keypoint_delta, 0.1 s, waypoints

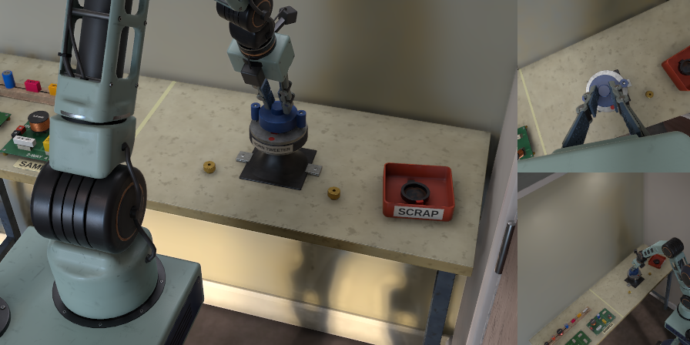R 16 785 1138, 18 91 38, 90 0 -43, 25. Base. Camera 944, -2 64 76, 100 2 0

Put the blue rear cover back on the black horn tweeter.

R500507500508500496492500504 B500500500
